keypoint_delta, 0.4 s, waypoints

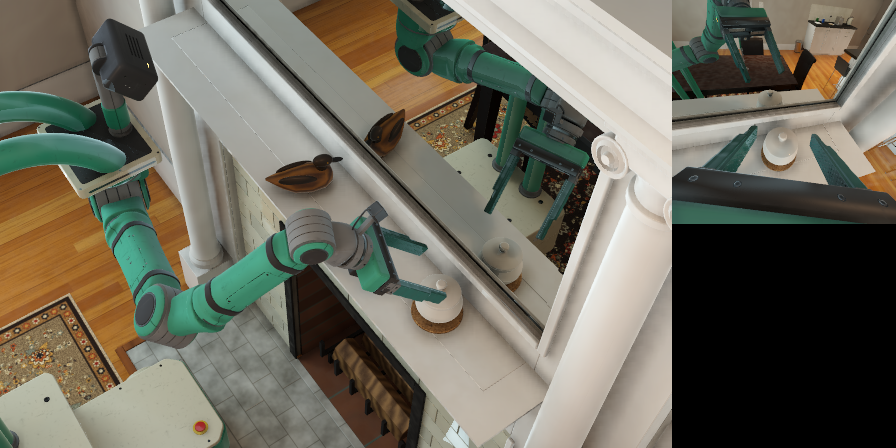R 163 1277 900, 75 63 19, 25 0 -97, 97. Camera 1421, 0 78 62, 100 0 0

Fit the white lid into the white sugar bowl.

R460441489501501496499501505
